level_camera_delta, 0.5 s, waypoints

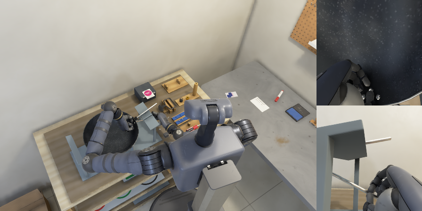R -29 1383 984, -82 49 31, -11 -66 74, 0, tips 18 41 105, 19 56 107, 7 45 63, -11 43 56, -22 42 51. L -126 1310 899, 71 54 46, 14 -74 66, 3, tips 18 -34 106, 18 -60 108, 6 -43 74, -10 -40 66, -22 -39 59. Base. Camera 1478, 1 78 62, 100 -2 0

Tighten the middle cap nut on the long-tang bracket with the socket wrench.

R500500500500500500500t504523484i509470468r501499499l500500500 L501501501500500500497t500496500i500505500m500500500r500500499l500500500 B500500500
